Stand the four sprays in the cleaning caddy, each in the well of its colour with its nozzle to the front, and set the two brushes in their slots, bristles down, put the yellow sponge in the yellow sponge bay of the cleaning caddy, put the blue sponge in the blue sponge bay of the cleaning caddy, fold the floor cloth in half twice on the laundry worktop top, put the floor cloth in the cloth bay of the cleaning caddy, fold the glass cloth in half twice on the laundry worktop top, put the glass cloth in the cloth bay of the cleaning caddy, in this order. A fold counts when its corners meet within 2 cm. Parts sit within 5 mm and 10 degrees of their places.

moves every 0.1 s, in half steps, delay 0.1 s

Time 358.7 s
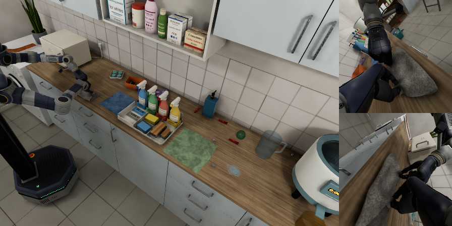C545 R353791596540584537432500574000t513537625i517552626m507545563r490542556l478542551e350729484 L333791615509599510424500565000t516460623i516443624m506455563r490457556l478458551e234742636

R505508507 L508510506
R505508507503498499500 L505510507
R504506505 L504506505
R502504501 L502502501
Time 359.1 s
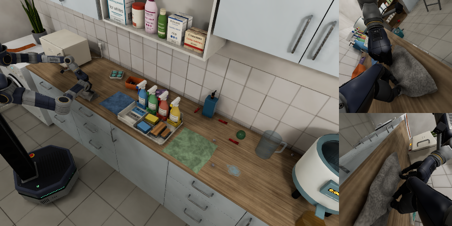C545 R355793598540584538432499573000t513537625i517552626m507545563r490542556l478542551e349731486 L335793617510599511424501565000t516460623i516443624m506455563r490457556l478458551e235743635

hold
hold
R500498496 L496498500i501510497e501494503
R503498495t503508497i501495498m500499502r500500502l500499501 L494498503t499500500i500503499m500500502r500501502l500501501e498494504
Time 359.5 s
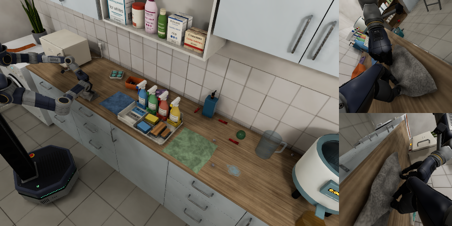C545 R356794598540583538432499573000t513537625i517552626m507545563r490542556l478542551e349732486 L335794618510599511424501565000t516460623i516443624m506455563r490457556l478458551e235743635

R504498493t502491499i499513501m500500506r500499504l501499503 L494498503t499515502i499489501m500502504r500502507l501501502
R504498493t502479500i498525500m500499510r500499506l501498507 L493498501t499524502i499479501m500501509r500502506l501502507
R504496493t502477499i498526499m500499509r500499504l500499505 L493498501t499524501i499478501m500501505r500501508
R503496495 L494498503i500486500m500500503l500501505
